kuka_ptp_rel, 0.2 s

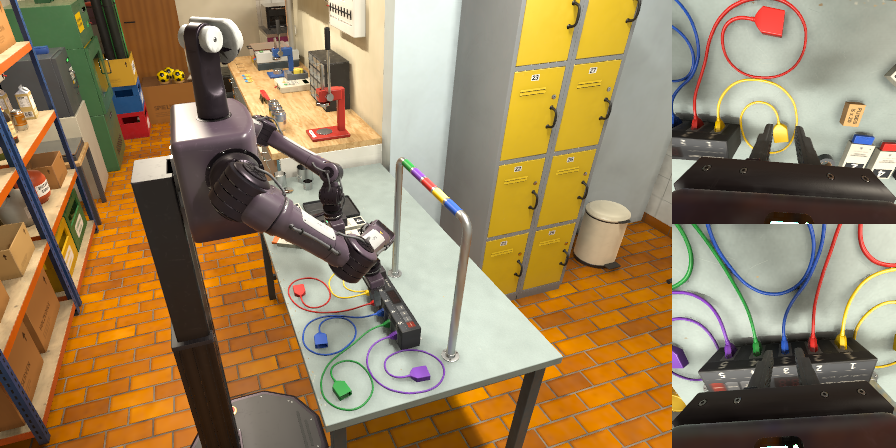R joints 49 11 -85 64 -59 -40 130, 456 -7 860, 14 0 -99, 0 100 0, 30. L joints 46 55 -79 96 -61 -28 121, 410 261 910, 7 0 -100, -1 100 0, 30. Torso joints 931. Base. Camera 26 -1089 1873, 23 82 -53, 96 -29 -3

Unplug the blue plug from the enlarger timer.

R: PTP_REL {A1 -0.09, A2 -0.40, A3 -0.24, A4 -1.17, A5 0.82, A6 0.42, A7 -0.85}
